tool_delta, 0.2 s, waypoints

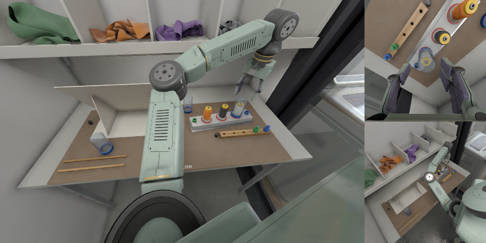R 288 314 467, 3 100 7, -74 -3 68, 64. Base. Head -24 47. Camera 1307, 0 73 68, 100 0 0

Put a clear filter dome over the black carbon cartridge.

R526499477495488488505 B500500500
